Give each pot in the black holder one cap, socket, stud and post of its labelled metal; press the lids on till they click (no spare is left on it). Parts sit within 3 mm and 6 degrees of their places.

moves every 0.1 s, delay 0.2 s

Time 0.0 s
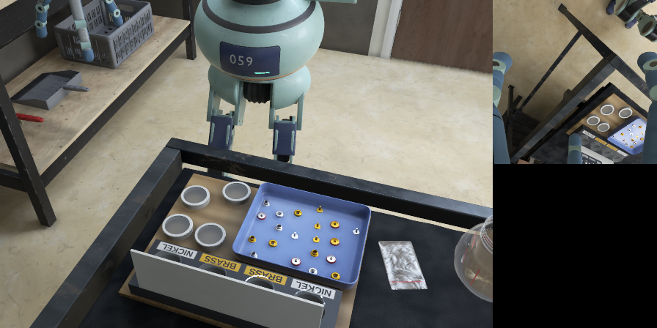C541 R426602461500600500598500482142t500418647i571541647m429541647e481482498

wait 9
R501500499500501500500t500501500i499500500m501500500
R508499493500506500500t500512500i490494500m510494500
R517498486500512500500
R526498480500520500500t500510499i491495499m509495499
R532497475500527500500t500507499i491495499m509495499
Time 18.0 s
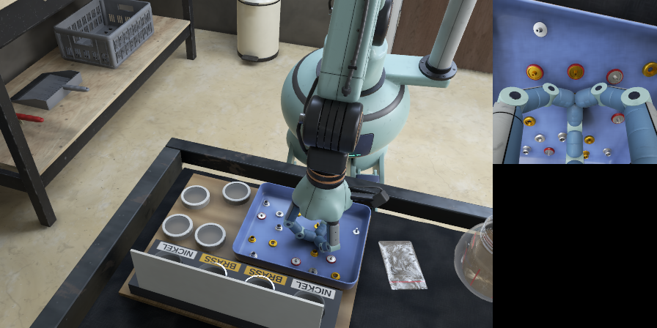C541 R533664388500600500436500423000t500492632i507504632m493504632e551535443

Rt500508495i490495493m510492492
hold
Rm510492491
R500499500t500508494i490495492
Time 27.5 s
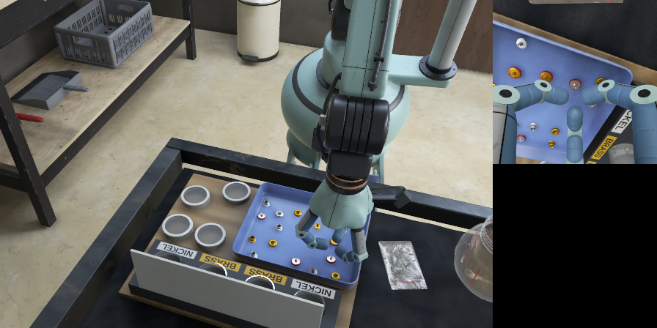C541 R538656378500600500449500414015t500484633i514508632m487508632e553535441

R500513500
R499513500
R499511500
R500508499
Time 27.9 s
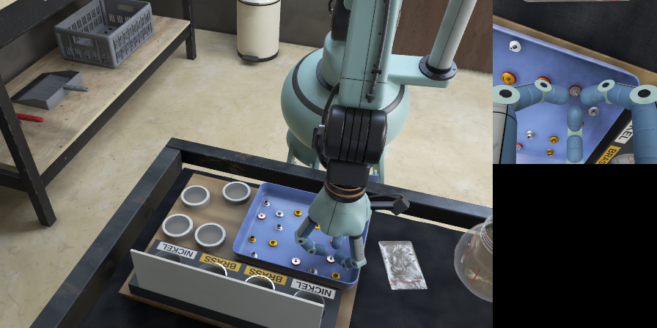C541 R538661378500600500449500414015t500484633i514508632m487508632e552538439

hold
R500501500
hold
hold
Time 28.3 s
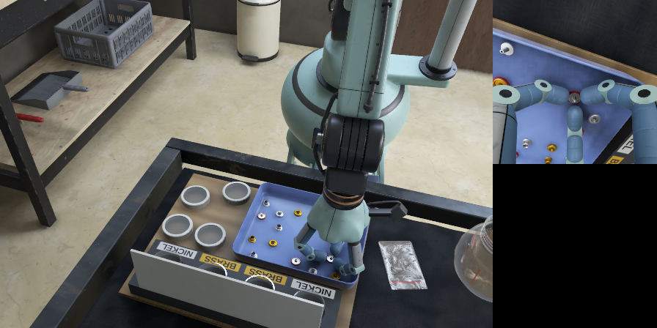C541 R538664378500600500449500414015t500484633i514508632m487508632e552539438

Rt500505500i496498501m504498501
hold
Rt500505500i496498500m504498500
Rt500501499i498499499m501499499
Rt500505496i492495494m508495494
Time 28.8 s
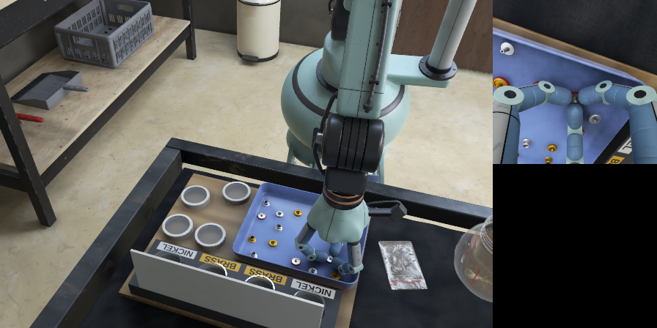C541 R538663378500600500449500414010t500487634i512507634m489507634e552539438

Rt500510492i486492488m514492488
Rt500514490i482490484m518490484
hold
Rt500513490i483489484
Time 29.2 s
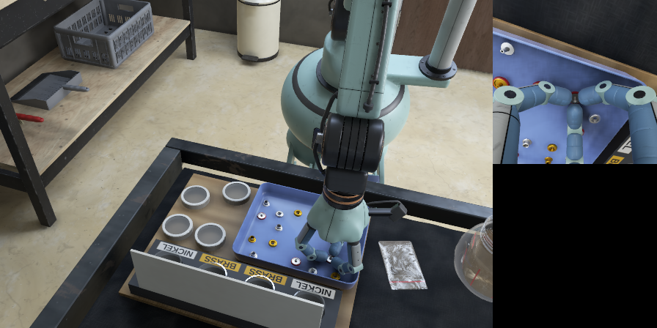C541 R538663377500600500449500414010t500488633i511507633m488506633e552539438

hold
Rt500510493i487492490m514492489
R500499500
R500495500
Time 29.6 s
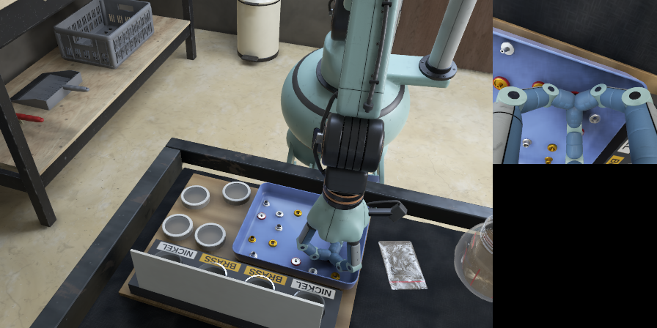C541 R538663377500600500449500414000t500492630i506504629m493503630e552539438

R499489498
R497482494500498500500
R494478488500496500500
R489479477500494500500
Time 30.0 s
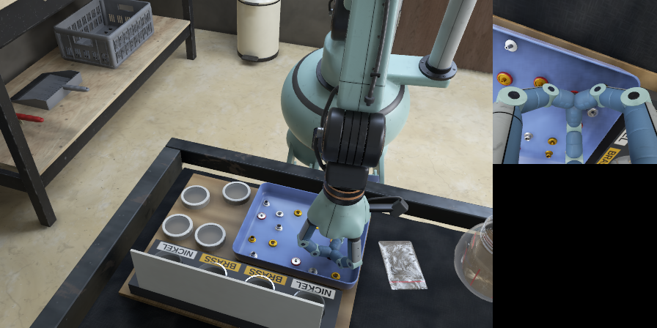C541 R537659376500600500450500413000t500492631i506504630m493503631e552537439

R485485468500492500500
R483492464500492500500
R483498464500493500500
R485501469499494500500
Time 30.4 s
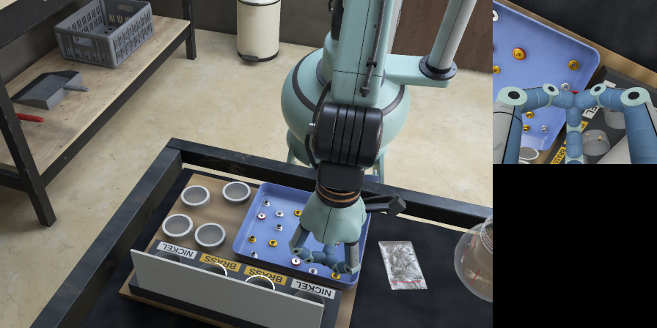C541 R531652364500600500460501408000t500492631i506504630m493503631e550542435

R488502476499496500500
R491503483
R495504489500499501500
R498503494
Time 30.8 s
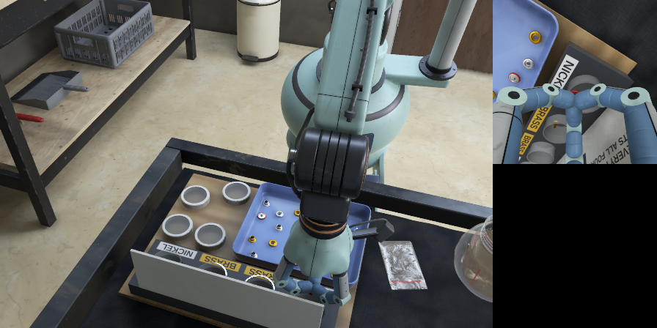C541 R525653353501600500466500406000t500492631i506504630m493503631e547550428

R499501498
R500500500499500500500
hold
hold
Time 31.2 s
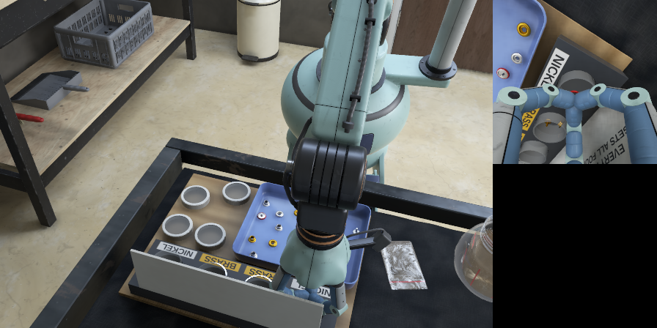C541 R525654351500600500466500406000t500492631i506504630m493503631e547552426

R500499500t500508494i490495492m511494491
Rt500503498i496498497m504498497
R500498500t500499500i501500500m499500500
R500498501t500497500i503502500m497502500
R502498506t500495501i504502501m496503501
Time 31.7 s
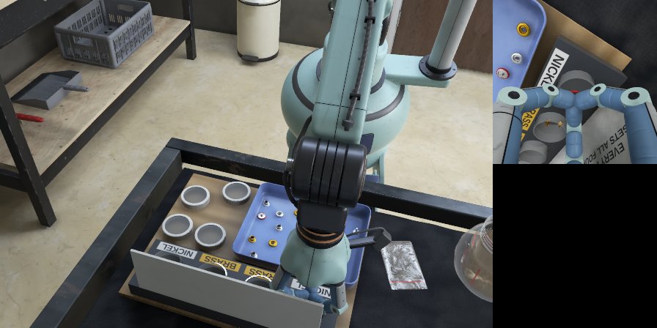C541 R525653351500600500466500406000t500492631i506504630m493503631e547551427

R505498512i504502501
R509498520500501500500i503502502m497502502
R512498527500503500500i503501501m498502501
R516499535500504500500i502501501
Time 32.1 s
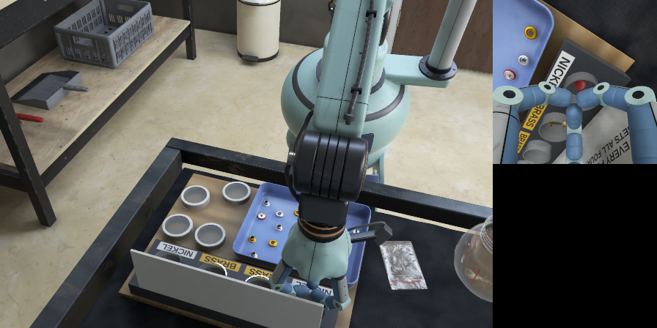C541 R526652355500600500466500406008t500487632i510506631m489505632e548547430

R518500541501505500500t500499500
R518501543501506500500
R518502542500506499500
R516503535500504499500
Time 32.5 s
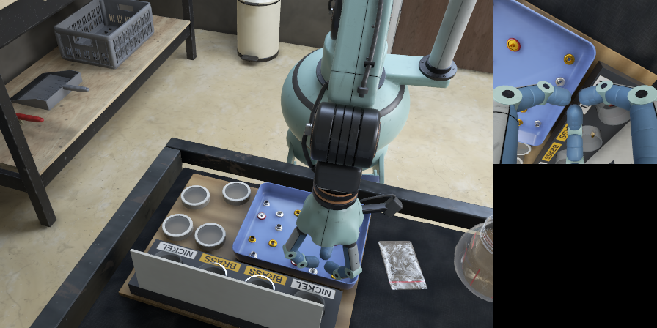C541 R534652371499600500460500408012t500486632i512507632m488507633e552536441

R513506528501503500500
R508509519501502500500
R504509510
R502506504
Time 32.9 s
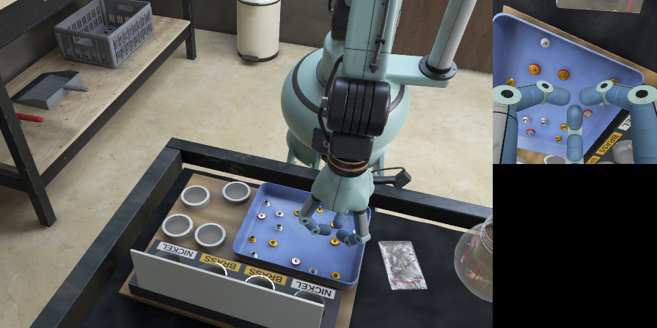C541 R540654385500600499454499411012t500486632i512507632m488507633e555531447

hold
hold
hold
R499505500
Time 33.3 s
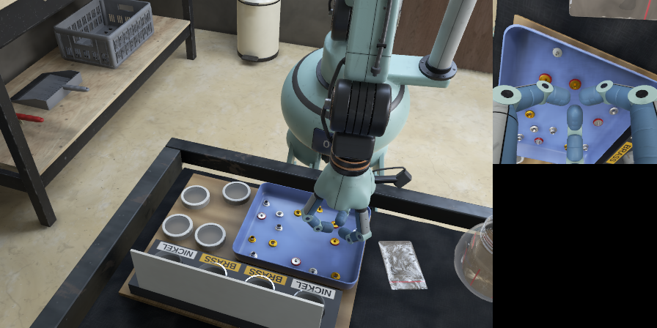C541 R541656387500600500454500411012t500486632i512507632m488507633e555531447

R499511500
R500514500
R500514500
R500511500
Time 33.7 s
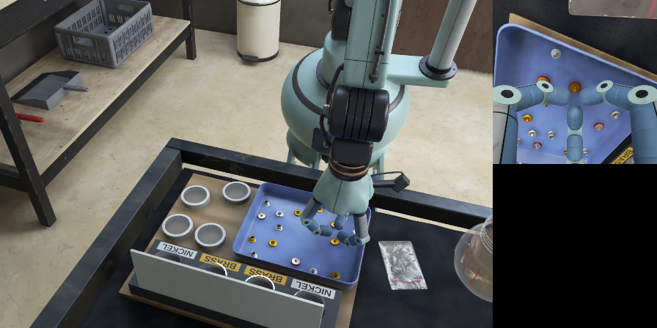C541 R541660387500600500454500411012t500486632i512507632m488507633e554533445

R500507500
R500504500
hold
R500500500
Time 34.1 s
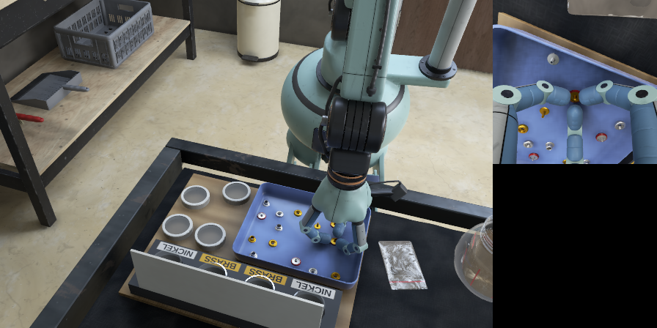C541 R541663387500600500454500411012t500486632i512507632m488507633e554534443

hold
Rt500505500i496498500m504498500
hold
Ri496498500m504497500
Rt500499500i499500499m501499499
Rt500504497i493496494m507496494
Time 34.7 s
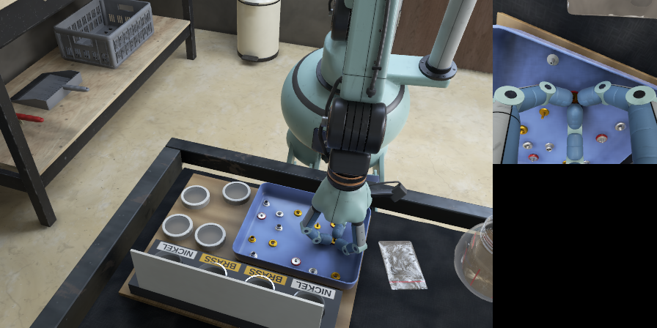C541 R541663387500600500454500411006t500490632i510506633m490506633e554534443

Rt500509493i487493488m513493488
Rt500512491i484491486m516491486
Rt500510493i486492489m514493489
hold
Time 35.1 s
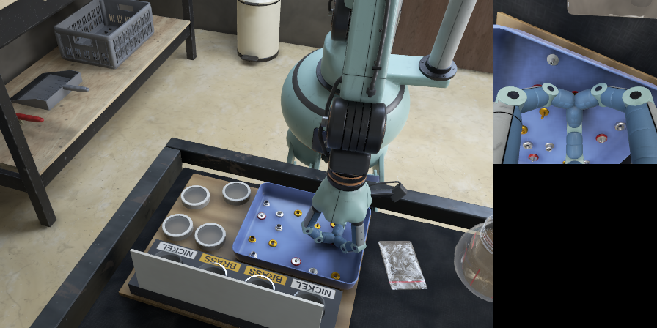C541 R541663387500600500454500411000t500492630i507504630m493503630e554534443

Ri486492488m515493488
hold
R500499500
R500494499
R498488498
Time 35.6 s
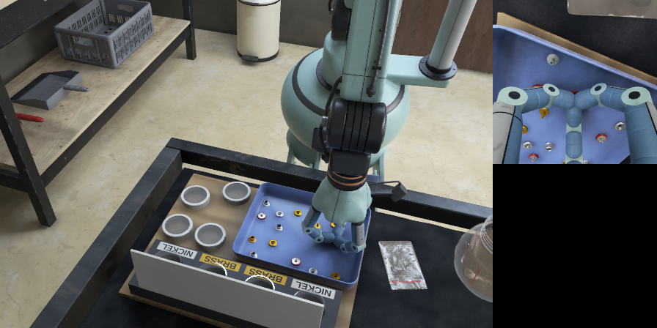C541 R541663387500600500454500411000t500492631i507504630m493503630e554534443

R494481495
R488477490500498500500
R478480482500497500500
R469486473500496500500
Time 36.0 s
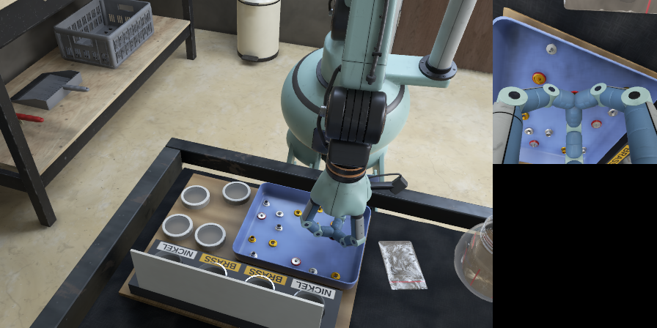C541 R538656384500600500455500411000t500492631i507504630m493503631e553532446

R463493467501495500500
R459498465500495500500
R462500467500495500500
R467500471499496501500
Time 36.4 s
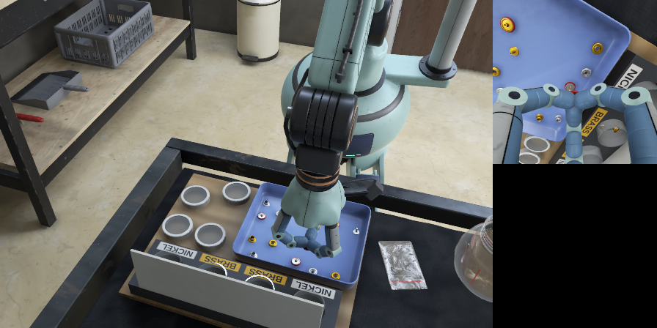C541 R522652371501600500461501408000t500492631i507504630m493503631e547539438

R472501476499497501500
R478502481
R483503486500499500500
R489504491
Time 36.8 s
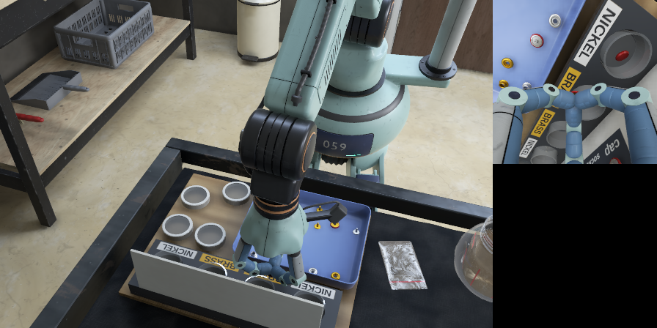C541 R509652360500600500466500406000t500492631i507504630m493503631e541549431

R496503496
R499501498499500501500
hold
hold
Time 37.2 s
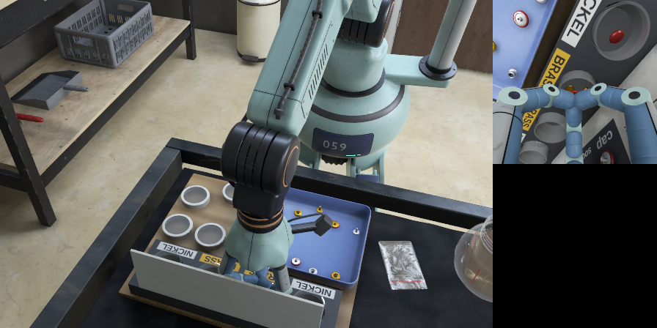C541 R507653358500600500466500406000t500492631i507504630m493503631e539552429

Rt500508495i489494491m512494491
R500499501t500503498i496498497m504498497
R500498500t500499500i501500500m499500500
R501498501t500497500i503502500m497502500
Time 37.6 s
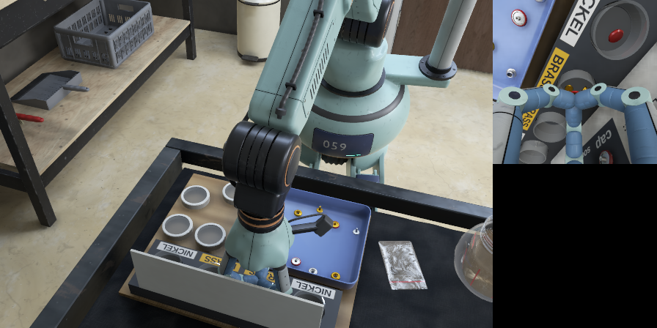C541 R507653358500600500466500406000t500492631i507504630m493503631e539551429

R505498506t500495501i504502501m496503501
R509497513500501500500i504502501m496503501
R515498522500503500500t500497501i503502502
R521499529500506500500
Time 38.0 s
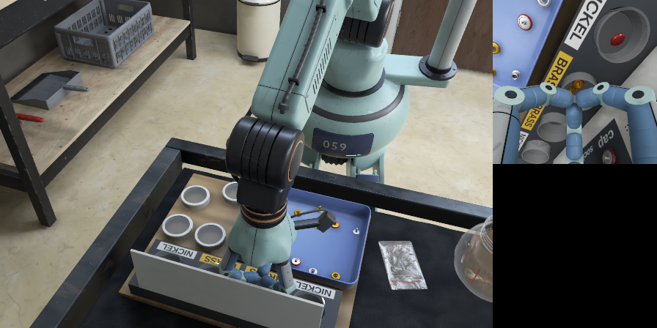C541 R509652361500600500466500406007t500488632i510505631m489505632e540548431

R527499537500509500500m499501501
R531500543501511499500t500499500
R533500547501512499500
R532501545500511500500
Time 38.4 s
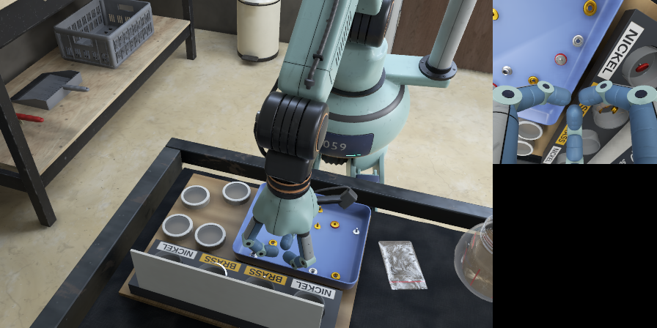C541 R520652376500600500454500411011t500486632i512507632m488507632e547537441

R528504539500510500500
R521507530501507499500
R513510519501504499500
R508511511
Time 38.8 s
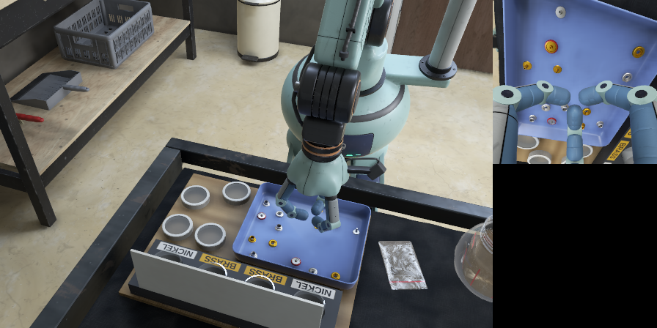C541 R532653393500600499442499419012t500486632i512507632m488507633e553528452

R504507504
R501502501501500500500
hold
hold
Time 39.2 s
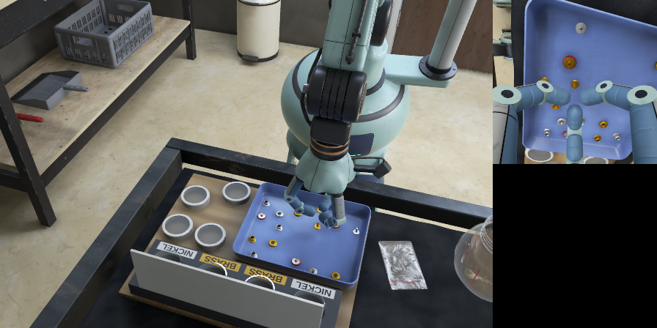C541 R534656396500600500441500420012t500486632i512507632m488507633e553528452

R500506500
R500512500
R500514500
R500513500
